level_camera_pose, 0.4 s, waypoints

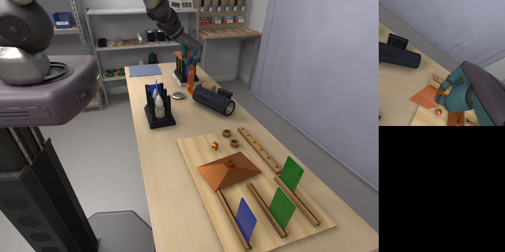R 9 269 806, 2 100 1, 96 -2 28, 0, tips 15 40 125, 16 55 126, 6 45 64, -10 42 58, -21 41 52. Base. Camera 578, 0 56 83, 100 -1 0
R502567451502600501596498528000t500500500i500500500m500500500r500500500l500500500 B500500500

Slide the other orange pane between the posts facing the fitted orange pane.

R476565484502600501596498527000t501508498i501492498
